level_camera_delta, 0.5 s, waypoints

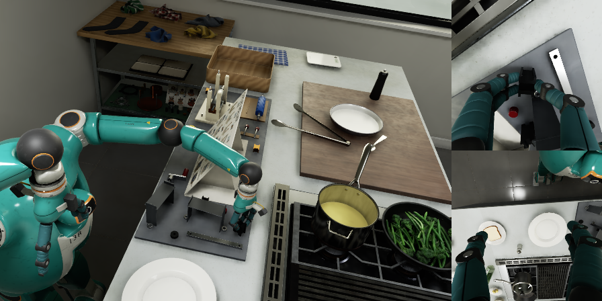R -267 673 515, 0 100 0, 19 0 98, 126, tips 0 -75 146, 12 74 147, -12 74 147. L 158 1022 889, 0 100 0, -68 0 -74, 20, tips 0 19 145, 12 -18 146, -12 -18 146. Base. Camera 1078, 6 62 78, 99 -10 0

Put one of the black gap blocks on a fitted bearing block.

R500500500 L488430504500498500485t500484494i500512495m500511496 B500500500
